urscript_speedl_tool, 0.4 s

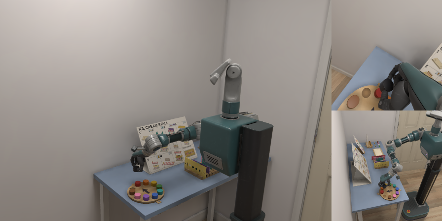R -132 792 1521, -9 99 -5, -59 -2 81, 16, tips 18 25 107, 17 67 108, 6 45 62, -10 42 56, -22 42 51. Base. Camera 910, 1 28 96, 100 -4 0

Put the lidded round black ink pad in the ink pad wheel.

speedl(in_tool([0.005, -0.012, 0.143, 0.04, 0.02, -0.34]), a=5)
rq_move(253)
set_thumb([-0.002, 0.000, 0.000])
set_index([0.000, 0.000, 0.000])
set_middle([0.000, 0.000, 0.000])
set_ring([0.000, 0.000, 0.000])
set_little([0.000, 0.000, 0.000])
set_base([0.000, 0.000, 0.000])
